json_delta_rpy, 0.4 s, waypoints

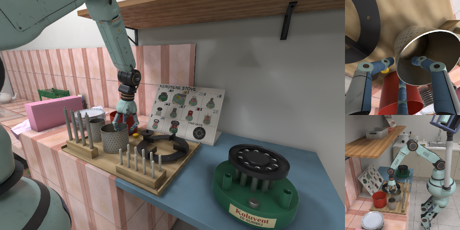R 475 180 92, -5 17 -98, -30 94 18, 43, tips 0 -29 146, 26 15 147, -26 14 147. Base. Camera -50 -365 406, 83 45 -32, 48 -88 1

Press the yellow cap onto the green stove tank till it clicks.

{"arm": {"position": {"x": -3.9, "y": -0.9, "z": -0.2}, "rotation": {"roll": 0.1, "pitch": 0.0, "yaw": 0.3}, "thumb": {"thumb_x": 0.0, "thumb_y": -0.4, "thumb_z": -0.7}, "index": {"index_x": 0.1, "index_y": 0.0, "index_z": -0.1}, "middle": {"middle_x": 0.8, "middle_y": 0.3, "middle_z": -0.7}}, "base": {"forward": -0.1, "left": 0.2, "turn_left": 0.0}}
